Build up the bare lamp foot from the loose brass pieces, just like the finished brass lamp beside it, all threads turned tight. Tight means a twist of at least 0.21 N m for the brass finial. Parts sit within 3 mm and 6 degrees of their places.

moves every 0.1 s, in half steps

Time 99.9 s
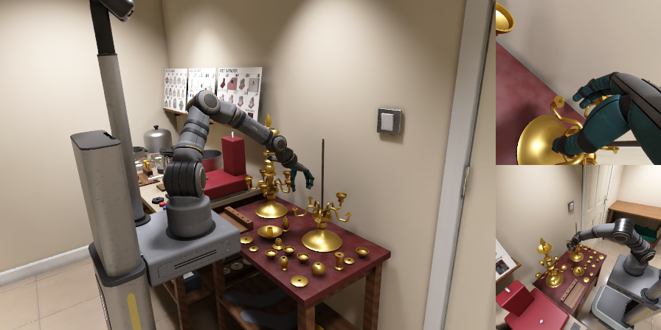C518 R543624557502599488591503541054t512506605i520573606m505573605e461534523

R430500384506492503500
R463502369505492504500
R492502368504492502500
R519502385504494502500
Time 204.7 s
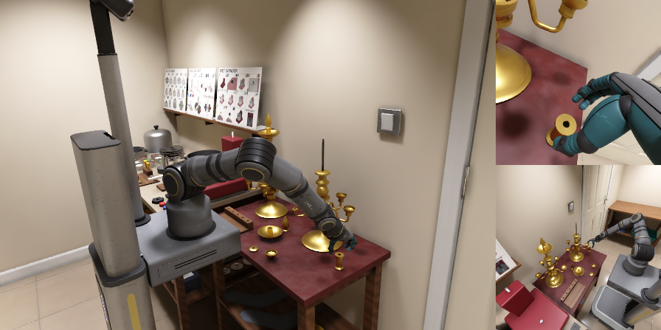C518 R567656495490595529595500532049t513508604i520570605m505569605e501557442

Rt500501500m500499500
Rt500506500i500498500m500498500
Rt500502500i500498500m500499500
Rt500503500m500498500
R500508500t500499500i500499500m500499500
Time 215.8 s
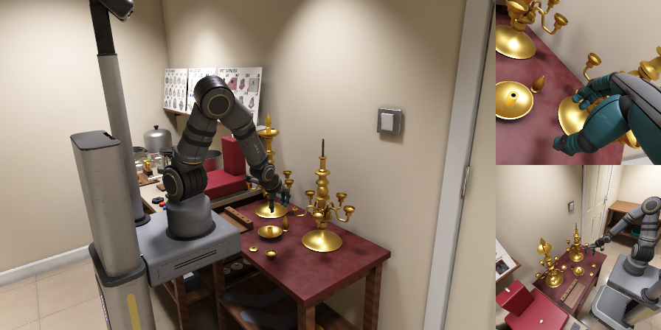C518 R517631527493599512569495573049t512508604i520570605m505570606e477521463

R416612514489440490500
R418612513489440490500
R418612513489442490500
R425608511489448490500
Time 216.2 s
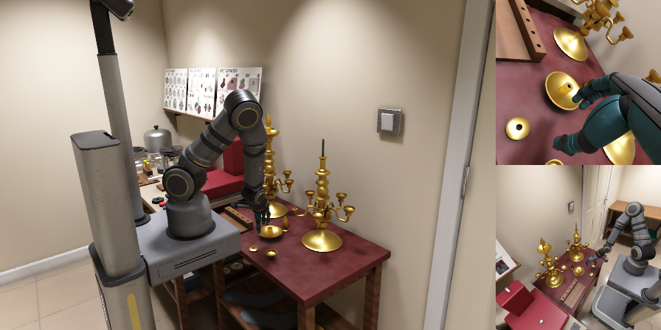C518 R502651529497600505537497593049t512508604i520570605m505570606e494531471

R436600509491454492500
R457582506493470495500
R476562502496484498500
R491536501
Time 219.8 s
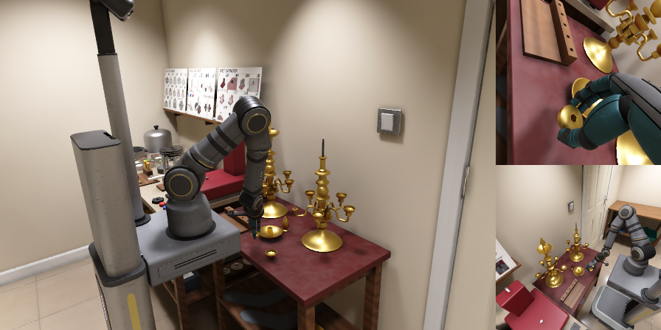C518 R499654532500600500521500598030t512518604i520560605m506561605e498534477

R575380517500506500500
R579378516500506500500t501510498
R582378517500506500500m500495499
R585376518502508499500e477510416
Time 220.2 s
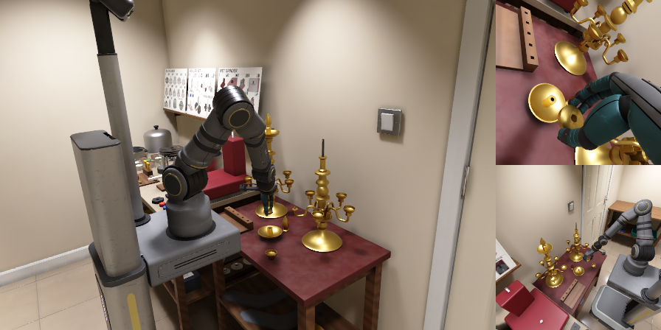C518 R512633534500600499525501597030t513518604i520560605m505561605e488528459

R583376519502508499500e483510443
R581376520503508501500e490508467
R579376521503506501500
R579376521503506501500
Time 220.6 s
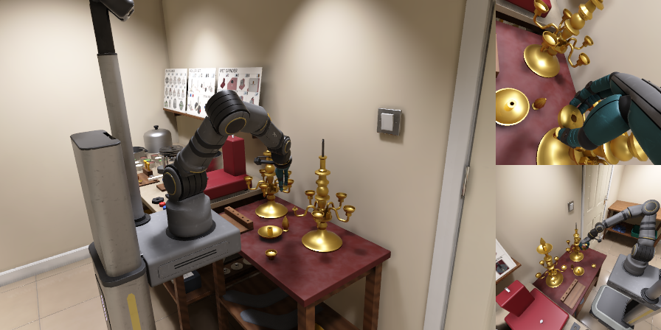C518 R525613537500600499529501596030t513518604i520560605m505561605e485530451

R579376521500506500500
R579378521500508500500
R579378521500508500500
R580378518500508500500
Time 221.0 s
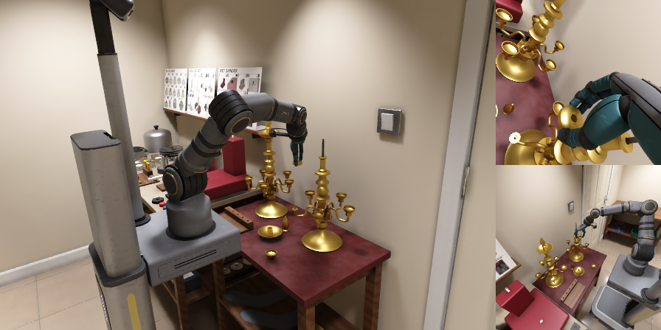C518 R541588541499600500533501594030t513518604i520560605m505561605e488530455

R581380513500508500500
R583384507502510499500
R584400493501514497500
R577424481501516497500
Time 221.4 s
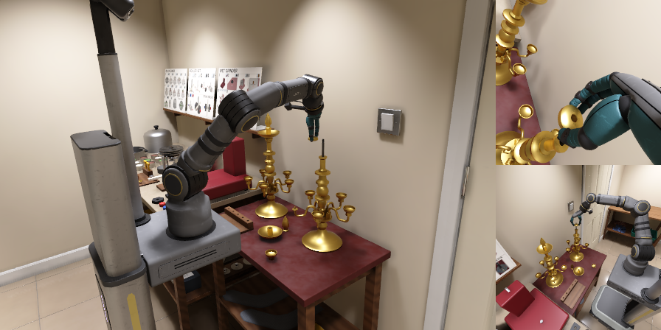C518 R555567542499600500539500592030t513518604i520560605m505561605e493531463

R555472479499514498500
R527512487
R509526495
hold
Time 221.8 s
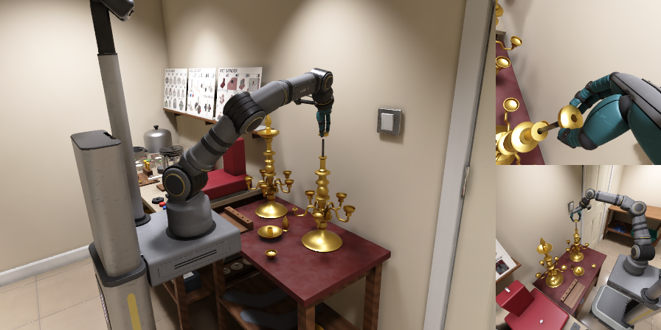C518 R562565540500600499544501590030t513518604i520560605m505561605e495532466

hold
R500500500
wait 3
R498502501
R497504499e503506494
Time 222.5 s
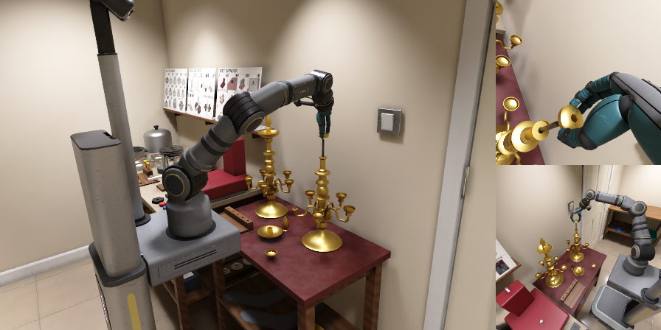C518 R562566540500600499544501590030t513518604i520560605m505561605e495532465

R497506499t500510498e503506494
R499506498
R500510500
R500510500
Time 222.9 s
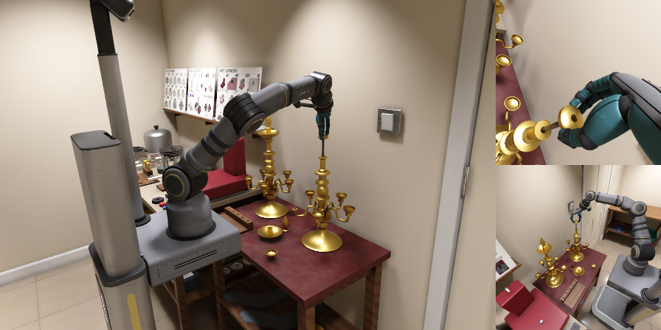C518 R562568540500600499544501590030t512518604i520560605m505561605e495533464

R502508499
R502504499
hold
hold
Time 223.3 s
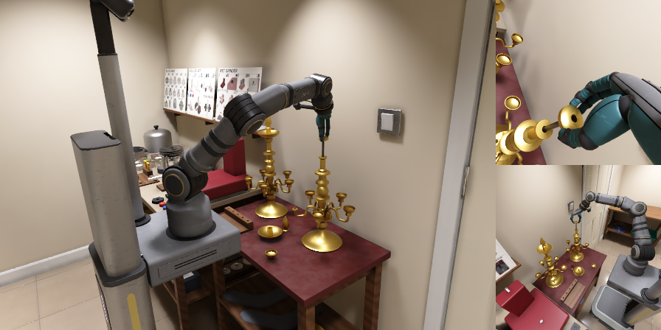C518 R562569540500600499544500590030t512518604i520560605m505561605e495533464

hold
R500518500
R500538500
R500560500
R498568501
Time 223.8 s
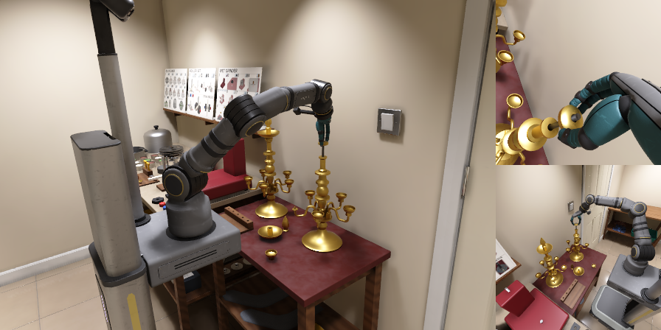C518 R562575540500600499544501590030t512518604i520560605m505561605e495534463

R497560499
R499544498
R500524500
R500510500
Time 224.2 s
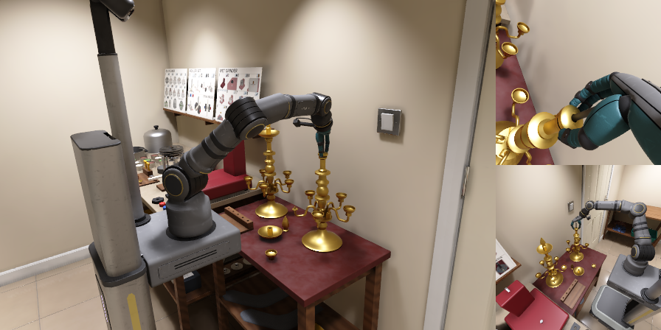C518 R562584540500600499544501590030t512518604i520560605m505561605e496535461

hold
hold
hold
Rt500505499i500497499m500497499
Rt500501500i500499500m500499500
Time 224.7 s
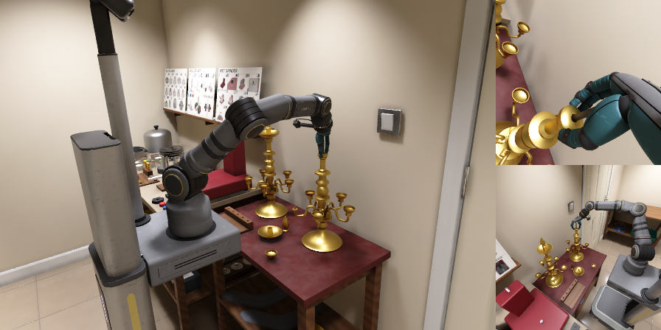C518 R562584540500600499544501590031t512518604i520561605m505561605e496535461

Rt500499500i500501500m500501500
Rt500499500i500502500m500502500
Rt500498500i500503500m500503500
Rt500497500i500503500m500503500
Rt500494500i500506500m500506500
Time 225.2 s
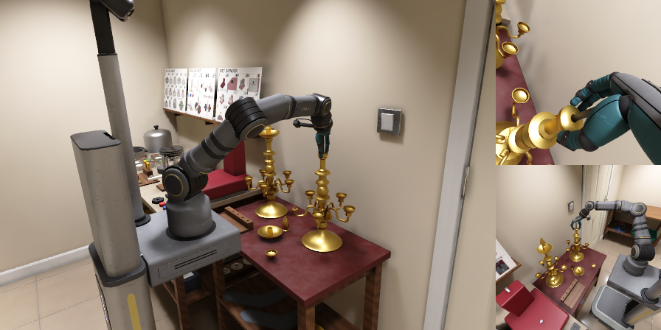C518 R562584540500600499544501590037t512514604i520564605m505565605e496535461

Rt501495500
Rt501496500
Ri500502500
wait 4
R500480500
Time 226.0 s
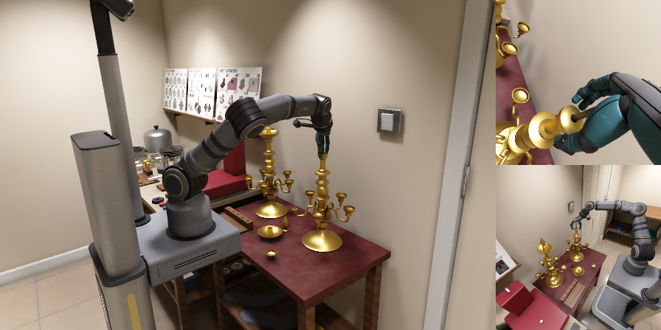C518 R562584540500600499544501590047t513510604i520569605m505569605e496535461

R500458500
R500428500
R498418501
R481450507500504500500
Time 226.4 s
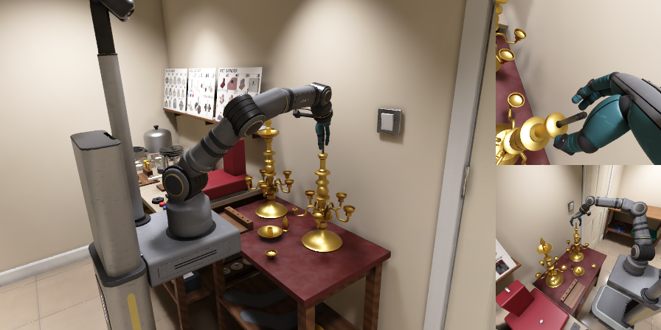C518 R562574540500600500544500590047t513510604i520569605m505569605e495533463

R461504513500506500500e478480490
R443564517500508500500
R435602519500510500500
R429624521501510502500
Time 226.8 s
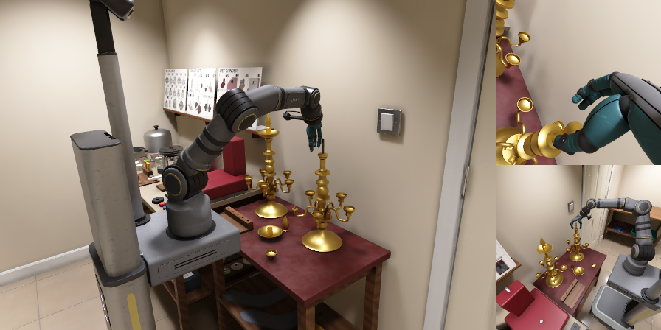C518 R553581542500600499548500587047t513510604i520569605m505569605e490529461

R427630522501510502500
R429630521500510500500
R429628521500512500500
R430626522500512500500
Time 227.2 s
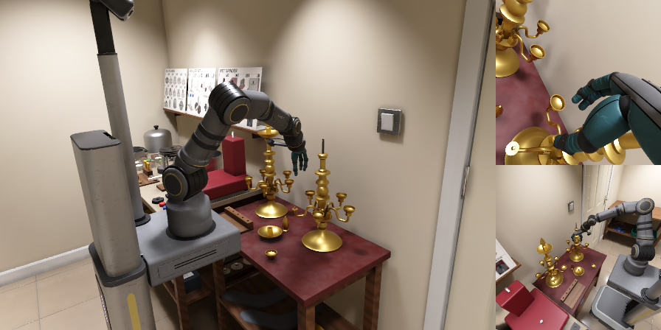C518 R540604547500600499554500584047t513510604i520569605m505569605e486525466

R431622521500510500500
R441606518500508500500
R451586515500506500500
R458572511500506500500
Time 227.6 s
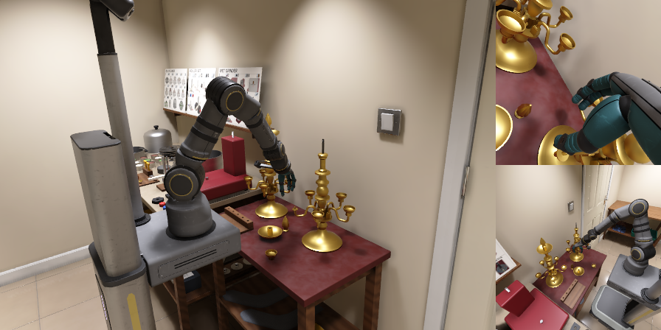C518 R529625550500600500559501581047t513510604i520569605m505569605e482522483

R459572513500506500500
R451588515500508500500e472524611
R443604517500510500500
R442616515499510498500
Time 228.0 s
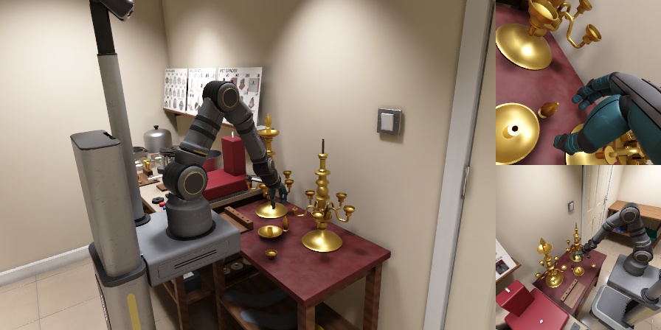C518 R520640553498600500563501578047t513510604i520569605m505569605e478526503

R448612514498508497500
R466594508498506497500
R481568504
R494538501
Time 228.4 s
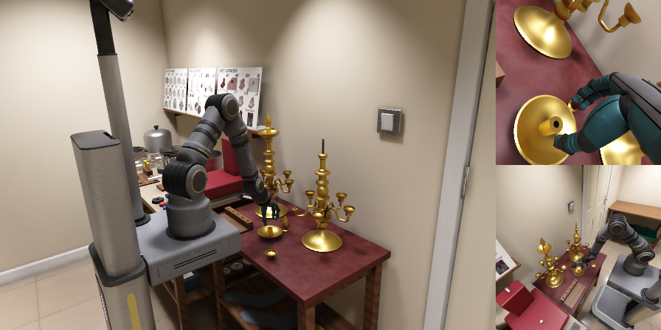C518 R513658555500600499566500575047t513510604i520569605m505569605e477537519

hold
hold
hold
R502512499t500504500i500497500m500497500
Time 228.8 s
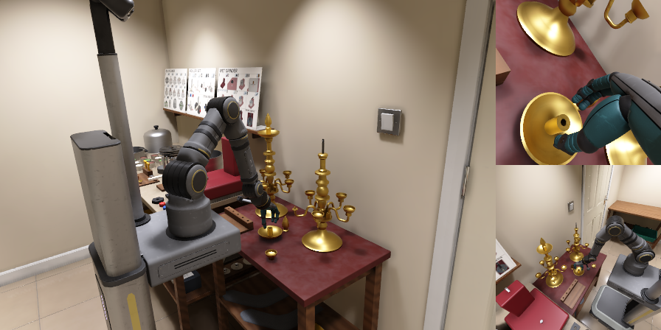C518 R512660555500600499566500575047t513510604i520569605m505569605e477538520

R501526497503500501500t500505500i500495500m500495500
R501534497t500505500i500495500m500495500
R499532498t500504500i500499500m500499500
R500520500500500500500t500501500i500499500m500499500
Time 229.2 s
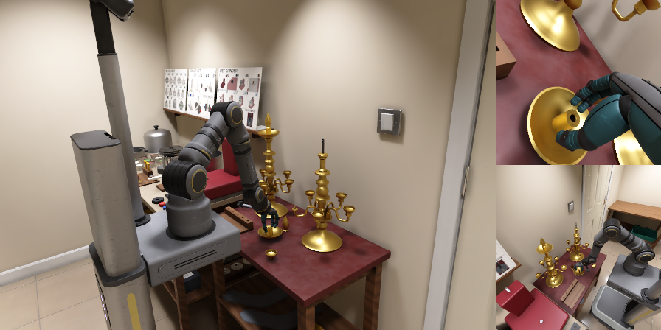C518 R512665555500600501566500575037t513515604i520565605m505565605e479543522

Rt500502500i500499500m500498500
R502502499t500506499i500496500m500496499
Rt500499500i500499500m500499500
Rt500498500m500501500
Rt500501500i500498500m500498500
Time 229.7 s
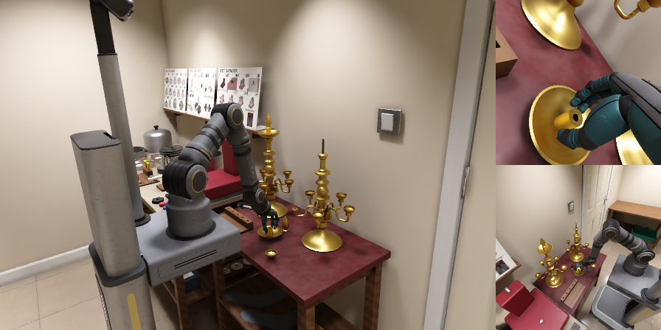C518 R513666555500600500566500575034t513516604i520563605m505563605e480544523

Rt500504500i500496500m500495500
Ri500496500
Rt500504500i500496500m500496500
Rt500503500i500496500m500496500
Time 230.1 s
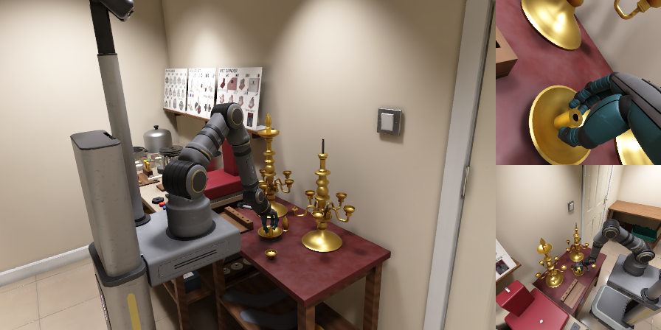C518 R513666555500600500566500575025t513520604i520559605m505558605e480544523

Rt500503500i500496500m500496500
Rt500503500i500496500m500496500
Rt500504500i500496500m500496500
Rt500504500i500496500m500495500
